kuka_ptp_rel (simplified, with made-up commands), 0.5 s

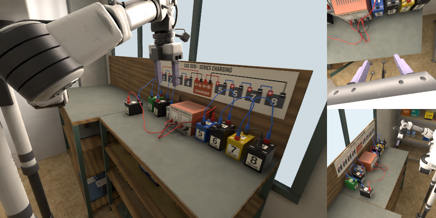R joints 96 105 -57 112 115 -103 20, 579 -220 326, 17 2 -98, 11 -99 0, 70. Torso joints 657. Base. Camera 236 -636 410, 59 74 -33, 79 -61 4

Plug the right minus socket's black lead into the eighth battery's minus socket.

END
